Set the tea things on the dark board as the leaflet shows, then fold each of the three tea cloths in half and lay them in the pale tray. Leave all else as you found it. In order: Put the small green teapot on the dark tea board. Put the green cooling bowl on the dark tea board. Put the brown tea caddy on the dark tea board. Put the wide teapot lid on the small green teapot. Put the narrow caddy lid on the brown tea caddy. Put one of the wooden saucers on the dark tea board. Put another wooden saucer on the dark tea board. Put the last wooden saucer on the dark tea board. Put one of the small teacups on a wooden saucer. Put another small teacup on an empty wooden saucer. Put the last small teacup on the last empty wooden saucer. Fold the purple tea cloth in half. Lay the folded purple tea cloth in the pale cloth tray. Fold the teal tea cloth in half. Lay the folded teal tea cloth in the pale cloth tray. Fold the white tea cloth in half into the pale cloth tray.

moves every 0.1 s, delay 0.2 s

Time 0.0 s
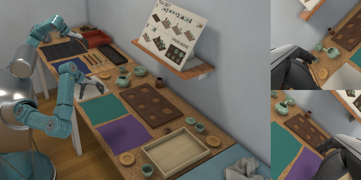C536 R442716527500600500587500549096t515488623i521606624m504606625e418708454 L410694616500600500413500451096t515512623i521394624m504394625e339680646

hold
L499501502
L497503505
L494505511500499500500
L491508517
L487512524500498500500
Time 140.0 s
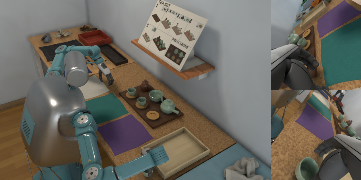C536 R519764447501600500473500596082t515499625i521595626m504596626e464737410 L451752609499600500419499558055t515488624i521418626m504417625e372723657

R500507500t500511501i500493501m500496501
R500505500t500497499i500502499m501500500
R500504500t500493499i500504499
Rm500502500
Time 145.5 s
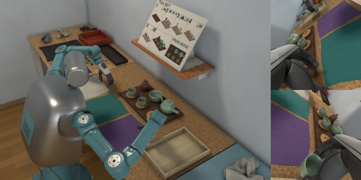C536 R524756497500600500494500600048t515513625i521576625m504576625e487730421 L451751609499600500419499558055t515488624i521418626m504417625e372723657

R504500534500504500500
R504500534500504499500e519492519
R504500534501504499500e518491521
R504500534501504500500e517492521
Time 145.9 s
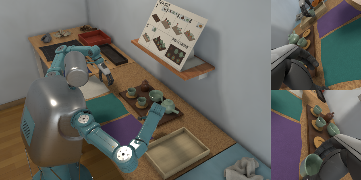C536 R526756510500600499499501600048t515513625i521576625m504576625e496728429 L451752609499600500419499558055t515488624i521418626m504417625e372723657

R504501534500504500500e517494522
R504500533500504500500e516494523
R503499532500504499500
R503500529501504499500
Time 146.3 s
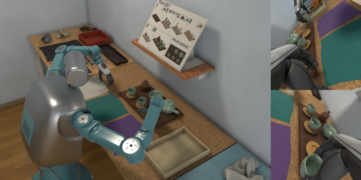C536 R527756526500600499505501600048t515513625i521576625m504576625e503724438 L451752609499600500419499558055t515488624i521418626m504417625e372723657

R503501526501503500500
R503502523
R502503520500501500500
R501505516
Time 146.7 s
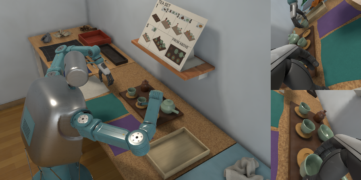C536 R529756539500600500510500599048t515513625i521576625m504576625e509722447 L451752609499600500419499558055t515488624i521418626m504417625e372723657

R501505514
R502504511
R501503509
R501502505
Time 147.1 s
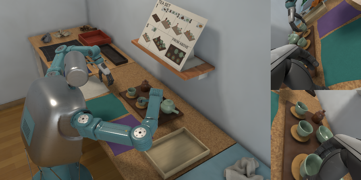C536 R529758546500600499511501599048t515513625i521576625m504576625e512722454 L451752609499600500419499558055t515488624i521418626m504417625e372723657

R500501503
hold
R500500501
hold
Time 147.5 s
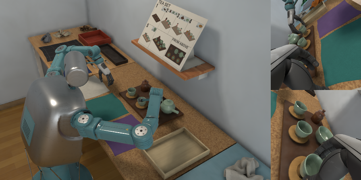C536 R530759549500600500511500599048t515513625i521576625m504576625e512722456 L451752609499600500419499558055t515488624i521418626m504417625e372723657

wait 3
R500502500
R499504500
R499505500
R500505500
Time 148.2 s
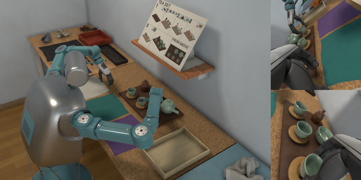C536 R530759549500600500511500599048t515513625i521576625m504576625e513722456 L451752609499600500419499558055t515488624i521418626m504417625e372723657

R500505500
R500504500
R500503500
R500503500
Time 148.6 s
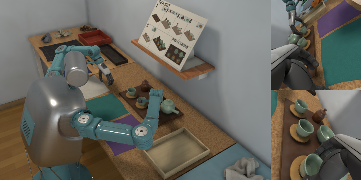C536 R530761549500600499511501599048t515513625i521576625m504576625e513723456 L451752609499600500419499558055t515488624i521418626m504417625e372723657

hold
R500500500
hold
hold
hold
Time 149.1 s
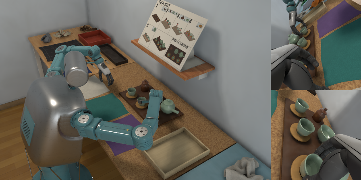C536 R530762549500600500511500599048t515513625i521576625m504576625e512724456 L451751609499600500419499558055t515488624i521418626m504417625e372723657

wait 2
Rt501512499m501496500
Rt501506500i500496500m500498500
Rt500499500i500501500m500500499
Rm500501500
Rt500499500i500502500m500502500
Rt500498500i500502500m500502500
Rt500497500i500503500m500503500
Rt500492500i500510500m500510500
Rt500488500i500514500m500514500
Ri500513500m500513500
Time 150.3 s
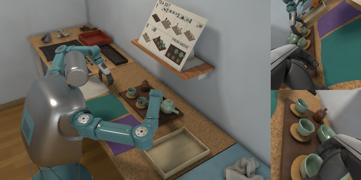C536 R530762549500600500511500599054t515510625i521579625m504579625e513724456 L451752609499600500419499558055t515488624i521418626m504417625e372723657

Rt500495500
hold
hold
hold
R500498500
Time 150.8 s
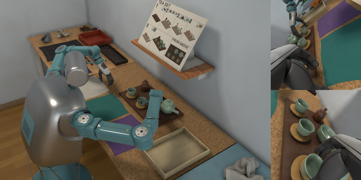C536 R530762549500600500511500599081t515499625i521595626m504595626e513724456 L451752609499600500419499558055t515488624i521418626m504417625e372723657

R500496500
R500492500
R500489500
R500486500
R500485500
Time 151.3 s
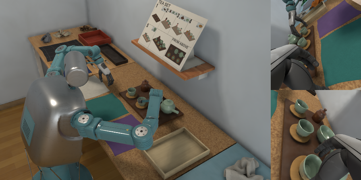C536 R530761549500600500511500599081t515499625i521595626m504595626e513723456 L451752609499600500419499558055t515488624i521418626m504417625e372723657

R500485500
R500487500
R500491500
R500495500
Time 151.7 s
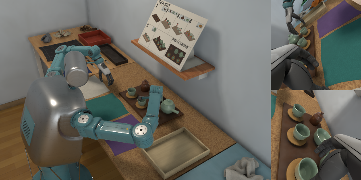C536 R530755549500600500511500599081t515499625i521595626m504595626e513721457 L451752609499600500419499558055t515488624i521418626m504417625e372723657

R500497500
hold
hold
hold
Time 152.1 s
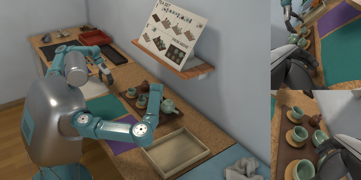C536 R530752549500600500511500599081t515499625i521595626m504595626e513720457 L451752609499600500419499558055t515488624i521418626m504417625e372723657

B498498500
B493492502
B485482504
B476473507
B469465508
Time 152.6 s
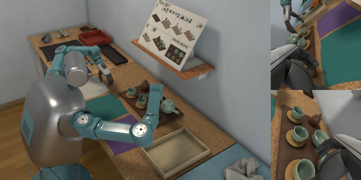C536 R529752548500600499511501599081t515499625i521595626m504595626e512720456 L450752608499600500419499558055t515488624i521418626m504417625e372723655

B465459510
B461454511
B459452511
B459452511
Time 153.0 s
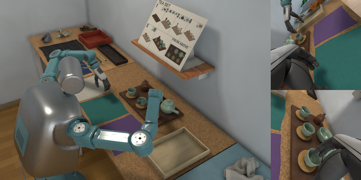C536 R527752535500600499509501600081t515499625i521595626m504595626e512720441 L446752593499600500417500556055t515488624i521418626m504417625e366723636

B460453511
B462456511
B467461509
B473468507
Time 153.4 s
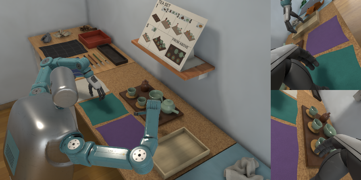C536 R523752510500600500505500600081t515499625i521595626m504595626e511720418 L440752565499600500415499553055t515488624i521418626m504417625e359723608

B480476506
B487485504
hold
hold
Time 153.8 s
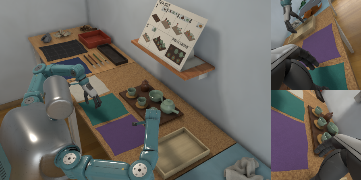C536 R521752494500600500503500600081t515499625i521595626m504595626e511720402 L437751547499600500414499551055t515488624i521418626m504417625e354723589

hold
hold
hold
hold
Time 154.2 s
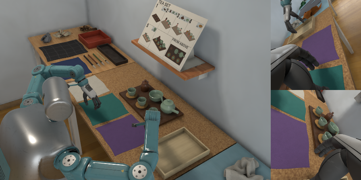C536 R520752494500600499503501600081t515499625i521595626m504595626e511720401 L436752546499600500414499551055t515488624i521418626m504417625e354723587

R499501502500499500500i500499500m500499500 L502501498500501500500
R498502505500497500500t500502500 L504502495500502500500m500501500
R497504510500495500500t500500499m500498500 L507503490500503500500
R495506515500493500500t501500500m501500500 L510505485500504500500
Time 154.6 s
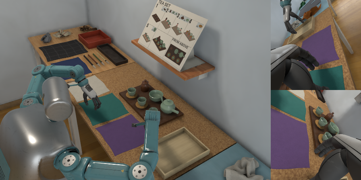C536 R520752494500600500502500600081t515499625i521594626m504595626e511720401 L437752546499600500414499552055t515488624i521418626m504418625e354723587

R493508520500490500500t500504500i500496500m500498499 L515507479500507500500
R491509525501487500500m500496500 L518509475499508499500t500499500
R490511527501486500500i500496500m500495500 L520510473499509499500i500501500
R490511527501486500500t500503500i500496500m500495500 L519509473500509499500
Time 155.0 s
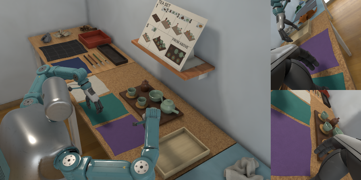C536 R518754499500600500492500600078t515500625i521593626m504593625e513721407 L441754540499600500418499557055t515488624i521418626m504418625e362723587

R490510526501487500500t500503500i500496500m500495500 L519509473500509500500e534500495
R490510527500487501500t500503500i500496500m500495500 L519509473499508500500e532499494
R490510527500486500500t500503500i500496500m500496500 L520509473499509499500m500501500
R490511527501486500500t500503500i500496500m500495500e497504530 L520509473500509499500
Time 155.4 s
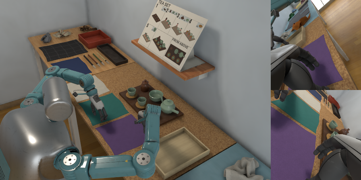C536 R513759512500600501470499595066t515505625i521587626m504586625e514724419 L450758527500600500427500568054t515487624i521419626m504418625e375724586

R491511524501488500500t500503500i500496500m500497500 L520510472500509499500
R492511522501489500500t500504500i500496500m500497500 L519509472500508499500
R493513517500492500500 L518509475499508499500
R495514513500495500500t500504500i500499500 L517509477499508499500t500499500
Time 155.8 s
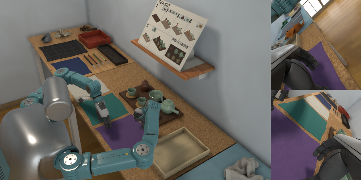C536 R509763523499600501452499588058t515509625i521582626m504582625e513726432 L459762515500600499436501577053t515487624i521419626m504419625e390725582

R497514508i500498500m500499500 L514510480499506500500i500501500m500501500
R498514505501499500500t500506499i500495499m500497499 L511512484500504500500
R499512503t500501500i500499500m500499500 L508513489500503499500
R499509502i500502500m500501500 L505513493
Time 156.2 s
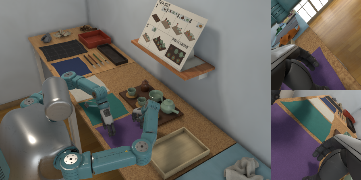C536 R507769528499600501447498584052t515513625i521579626m504580625e511729439 L465766506500600498444501583052t515486624i521419626m504420625e401728577

R499506502 L502512495e504503498
R499504501 L501510497
L501507498500500500500
L501505499
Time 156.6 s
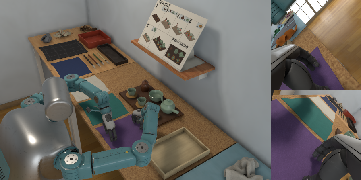C536 R507773529499600502446498584052t515513625i521580625m504580625e511732439 L467771503501600499446502584052t515486624i521420626m504420625e405731575

hold
hold
hold
hold
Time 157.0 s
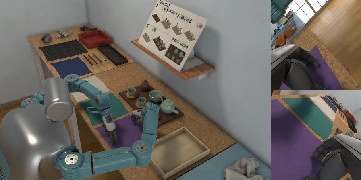C536 R507773529499600502446498584052t515513625i521580625m504580625e511732439 L468773503501600498446502584052t515486624i521420626m504420625e405731575

R500502500 L500501500
R500503500 L500503500
R500504500 L500504500
R500503500 L500503500
R500503500 L500503500
R500504500 L500503500
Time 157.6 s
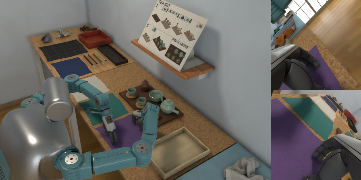C536 R507774529499600502446498584052t515513625i521580625m504580625e511732439 L468774503501600498446502584052t515486624i521420626m504420625e405732575

R500504500 L500504500
R500505500
hold
Lt500500501
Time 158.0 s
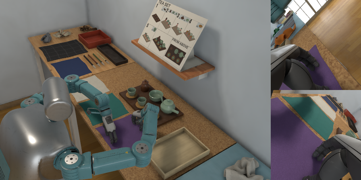C536 R507774529499600502446498584052t515513625i521580625m504580625e511733439 L468774503501600499446502584052t515487624i521420626m504420625e405732575

R501504500
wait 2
Rt500503500i500499500m500499500 Lt500497500i500503500m500501500
Rt501509499i500494500m500497500 L500503501t501490498i500507499m500504499
Rt500503500i500498500m500499500 Lt501482497i500511498m500506499
Rt501511499i500494500m500497500 Lt501482497i500510498m500506499
Rt500502500i500499500m500499500 Lt501485497i500509498m500506499
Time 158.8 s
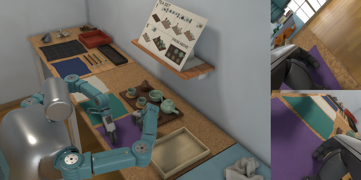C536 R507775529499600501446499584050t515514624i521578625m504579625e511733440 L468774503501600499446501584049t515485625i521423626m504421625e405732575

Rt500511499i500494499m500497499 L500502500t500495500i500505500
R499503501t501519497i500489498m500494499 L500503500t500501501i500502501
Rt501520497 Lt500504502m500502501
Rt500498500i500506501m500501501
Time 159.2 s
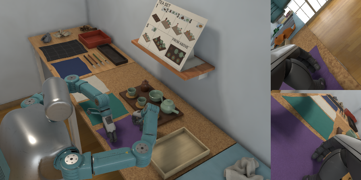C536 R507775528499600501446499584046t515515624i521574625m504577625e511733439 L468775503501600498446502584023t516468622i521432624m504428624e405733575

R500500500500500500500t499490502 L500500500500500500500m500502501
Rt499486502m500504501 Li500501500m500503500
Rt499489501 L500501501t500501500
R501501500t500491500
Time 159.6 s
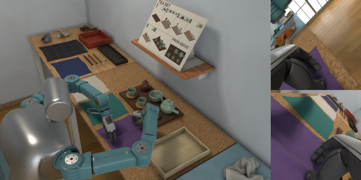C536 R507775529499600501446498584035t515524624i521573625m504574625e511733440 L468775503502600498446503584024t516470623i521433625m505430625e405733575

Rt500493500 Li500501500
Lt500501500
Rt500497500 Li500499500
Rt500498500 Lt499502501
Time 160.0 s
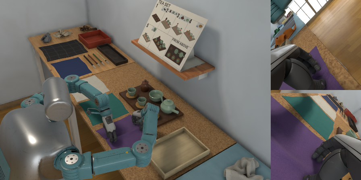C536 R507775529499600501446499584047t515515624i521576625m504576625e511733440 L468775503502600498446503584023t516471623i521434625m505431625e405733575

Rt500502500i500496500m500497500 Lt500499500i500501500
R500502500t500505500i500495500m500495500 L500502500t500491498i500506499m500504499
R500503500t500505500i500495500m500495500 L500503500t501483495i500512497m500507498
R500503500t500505500i500494500m500495500 Lt502479493i499514496m500509498
Rt500506500i500495500m500495500 Lt502483494i499512496m500507498
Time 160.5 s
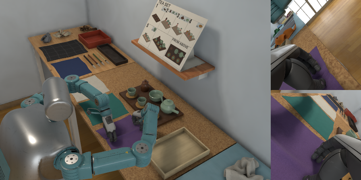C536 R507775528500600501446499584043t515515624i521572626m504573625e511733440 L468775503502600498446503584018t516467623i521436624m505433624e405733575

Ri500494500m500495500 Lm500506499
Rt500501500i500494500m500494500 L501502500t502488495i500509497
Ri500494500m500494500 L501503500i500510497m500504499
Ri500494500m500494500 Lt502487495m500504499
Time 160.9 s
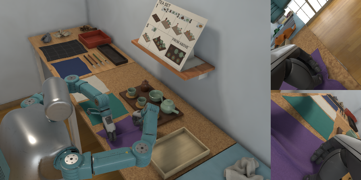C536 R507775528500600501446499584037t515515625i521565626m504569626e511733439 L468775503502600498446502584001t516458620i520443623m504441623e405733575

Ri500494500m500498499 Li499511497m500505499
Ri500494500m500499499 Lt502486495
R501504499i500494500 L500503500i500512496m500505498
Ri500493499 Lt502485494m500505498
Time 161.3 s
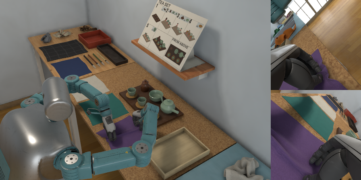C536 R507775529500600502446498584032t515515625i521558626m504566626e511733440 L468775503502600498446503584000t516458621i520444623m504442623e405733575

Rt501508499m500498499 Lt502484493i500513495m500506498
R501504499t501519497i499488495m500494498 L500503500
R501503499t502528494i498482492m500491497
Rt502525493i498482491m500491497 L500502500
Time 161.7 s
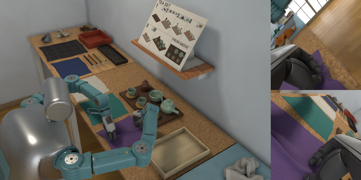C536 R507774529499600502446498584026t515519624i521555626m504564625e511733440 L468775503502600498446503584000t516458621i522444624m504443623e405733575

R500502501t501518494i500489495m500493498 Lt502483493
R500502501t501517494i499488495m500495499 L500503500i498513495
Rt501518494i498487495 Lm500504498
Rt502520493i499486494m500496500 Lt502483493
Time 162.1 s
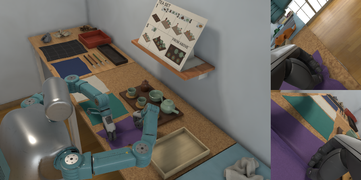C536 R507775528499600501446499584003t516532622i520546623m504554622e511733439 L468775503502600498446502584000t516458621i522444624m504445623e405733575

R501503500t502521493i498486493m500496500 L501503500i499514495m501505499
Rt502522492i498486493m500496500 Lm501505498
Rt502523492m500497500 Lt502482492
Rt502523492m500497500 Li498514494m500506498
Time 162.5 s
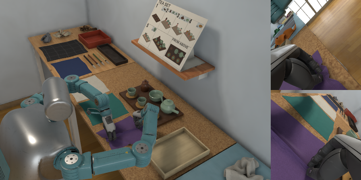C536 R507775528499600501446499584000t516532623i521545624m504549622e511733440 L468774503502600498446503584000t516458622i521444624m504445624e405733575

Rt502523491i498485492m500497499 Lt502481492
Rt503524491
R500504501m501497499 Li500515494
Lt503481492
hold
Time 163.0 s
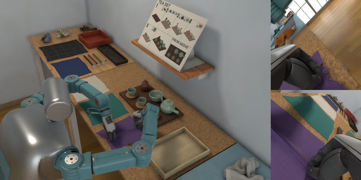C536 R507775528500600501446499584000t515534623i521546624m504547622e511733439 L468774503502600498446503584000t515458622i520444624m504446624e405733575

Lm501506497
R500503501 L500503501t502480491
R500502501 L500502501
R500500501 L500500500
R500498501 L500497500
R500495501 L500493500
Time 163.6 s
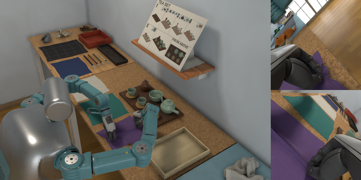C536 R507775528500600501446499584000t515534623i521546624m505547622e511733439 L468774503502600498446503584000t516458622i521444625m504445624e405733575

R500492501 L500490500i498516493
R500490500 L500489499
R500491500 L500489499
R501491500 L500490500
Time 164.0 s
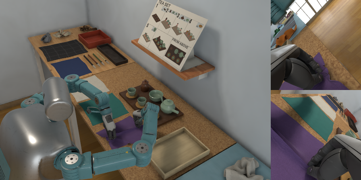C536 R507773529499600501446499584000t516535623i521547624m505546622e511732440 L468772503502600498446502584000t515458622i521444625m505446624e405731575

R501491500 L500492500
R500492500 L500494500
R500494500 L500496500
R500495501 L500497500
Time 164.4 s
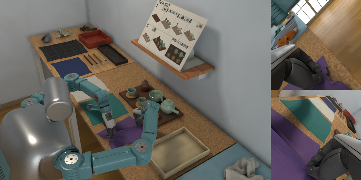C536 R507770528499600501446499584000t516535623i521547624m505546622e511730440 L468768503502600498446502584000t514457622i519444625m504446624e405729574

R500496501 L500499500
hold
hold
hold
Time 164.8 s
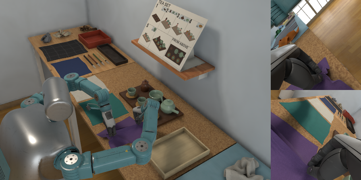C536 R507767529499600501446499584000t516535623i521547624m505546622e511729440 L468766503502600498446502584000t514457622i519444625m504446624e405729574

R501501500 L500501500
R500503500 L500503500
R500506500 L500505500
R500508500 L499507500
R500509500 L500509500
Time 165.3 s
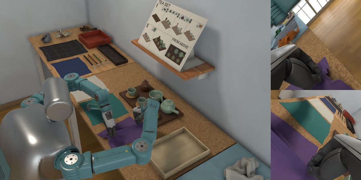C536 R507767529499600501446499584000t516535623i521547624m505546622e511730440 L468767503502600498446502584000t514457622i519444625m504446624e405729574

R500510500 L500510500
R500510499 L500509500
R500509499 L500508500
R500506500 L500506500
